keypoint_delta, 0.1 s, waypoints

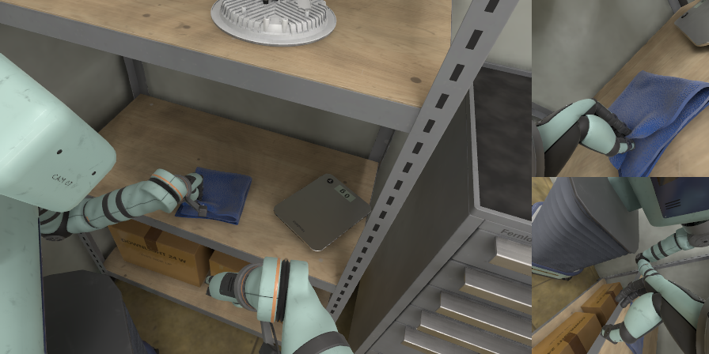R -17 598 260, 18 94 30, -95 9 30, 41, tips 12 13 104, 18 66 105, 3 66 106. L -133 725 569, 3 99 12, -21 12 -97, 4, tips 13 -26 106, 18 -42 106, 3 -43 107. Camera 752, 5 74 67, 100 -6 0

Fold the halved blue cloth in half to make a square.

R500500500495500502504499499t500500500i500500500m501500500 L500499499500499505498500496t500491498i499506498m500503498
